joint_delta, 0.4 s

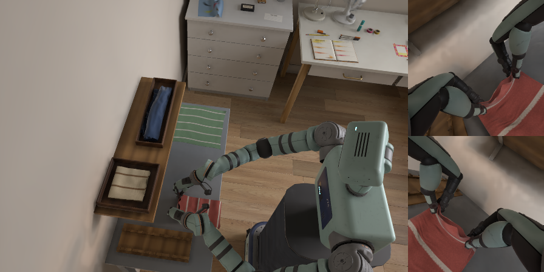R joints 47 18 -30 78 36 -63 54, 637 -58 845, 18 23 -96, 97 13 21, 0, tips 13 33 106, 18 44 106, 1 41 107. L joints 52 19 -37 73 40 -59 53, 640 29 846, 15 -25 -96, -96 21 -21, 0, tips 11 -31 106, 15 -43 106, 2 -40 106. Torso joints 245. Base. Camera 515 457 2111, 3 -55 -83, -99 -11 4

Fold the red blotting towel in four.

R504498499491501503496500t501524491i498485494m503491495 L504499500491501504496500t504478491i501514494m502506496 B500500500
